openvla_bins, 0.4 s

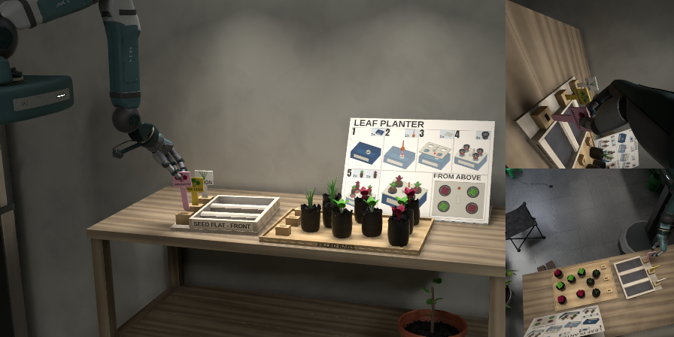R -207 17 2092, 56 82 10, 20 -25 95, 0, tips 16 38 124, 21 53 125, 4 50 125. Base. Camera 634, -4 -97 -22

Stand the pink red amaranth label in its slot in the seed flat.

128 132 130 119 124 133 0 128 128 128 128 128 128 128 128 128 128 128 128
